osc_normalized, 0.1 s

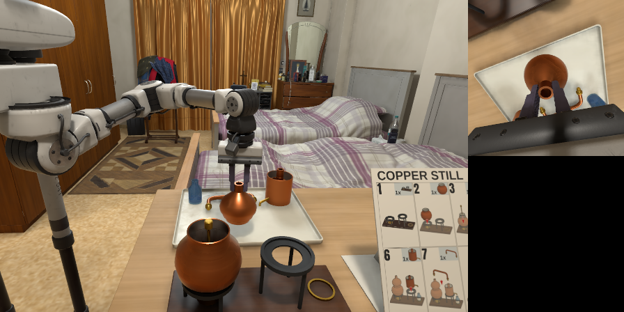R 672 105 149, 0 0 -100, -100 1 0, 24. Base. Camera 667 -556 477, -1 94 -34, 100 3 3

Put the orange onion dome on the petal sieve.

[-0.023, -0.090, 0.114, 0.000, 0.000, 0.000, 0.99, 0.000, 0.000, 0.000]
